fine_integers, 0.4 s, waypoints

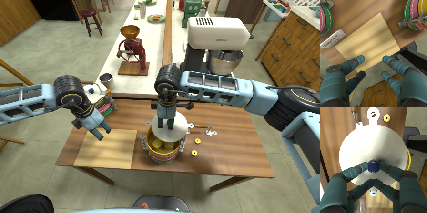R 414 2 205, 1 0 -100, -100 -1 -1, 17, tips 18 -16 130, 19 17 130, -19 4 126, -19 -5 126. L 360 258 199, 0 0 -100, -55 -83 0, 33, tips 19 25 131, 19 -25 131, -19 -25 131, -19 24 131. Base. Head 4 53. Camera 128 7 684, 60 4 -80, 6 -100 0
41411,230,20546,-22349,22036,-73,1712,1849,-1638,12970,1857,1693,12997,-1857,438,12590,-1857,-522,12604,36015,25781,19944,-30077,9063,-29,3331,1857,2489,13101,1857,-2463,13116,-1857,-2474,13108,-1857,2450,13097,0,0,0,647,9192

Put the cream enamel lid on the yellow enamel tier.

37562,2584,19790,-22278,21985,-120,293,1850,1062,11633,1857,-2399,10197,-1857,-2268,10617,-1857,2171,10585,36030,25715,19958,-30074,9061,-35,3378,1857,2510,13105,1857,-2499,13123,-1857,-2547,13090,-1857,2486,13105,-37,73,9,635,9176
